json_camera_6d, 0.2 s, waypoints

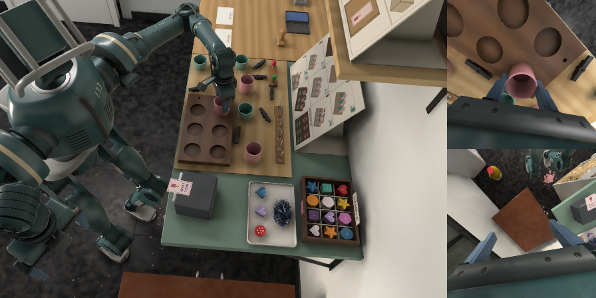R -327 202 704, -4 54 84, 48 -73 49, 110. L -5 -164 1233, -3 54 84, -36 -79 49, 55. Base. Camera 1031, 4 -54 -84
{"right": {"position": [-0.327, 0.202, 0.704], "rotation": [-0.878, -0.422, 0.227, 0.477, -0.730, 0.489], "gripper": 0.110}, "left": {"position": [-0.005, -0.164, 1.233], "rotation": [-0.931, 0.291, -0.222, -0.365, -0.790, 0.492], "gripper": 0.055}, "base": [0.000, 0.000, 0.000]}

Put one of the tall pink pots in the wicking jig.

{"right": {"position": [-0.328, 0.202, 0.704], "rotation": [-0.878, -0.422, 0.227, 0.477, -0.730, 0.489], "gripper": 0.110}, "left": {"position": [-0.005, -0.161, 1.237], "rotation": [-0.930, 0.291, -0.223, -0.365, -0.790, 0.493], "gripper": 0.049}, "base": [0.000, 0.000, 0.000]}
